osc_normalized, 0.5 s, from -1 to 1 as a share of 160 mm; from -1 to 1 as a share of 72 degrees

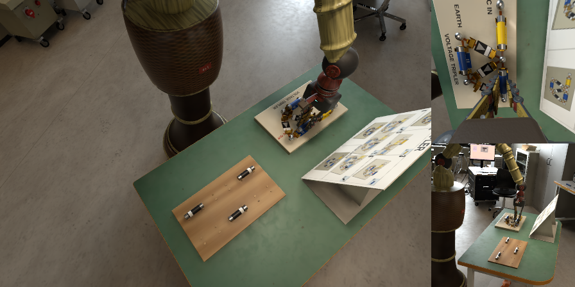R 627 142 927, 0 0 -100, 100 -2 0, 16. Base. Camera 811 -371 1629, -40 26 -88, 60 80 -4

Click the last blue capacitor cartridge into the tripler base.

[0.000, -0.011, -0.001, 0.000, 0.000, 0.000, 1.00, 0.000, 0.000, 0.000]
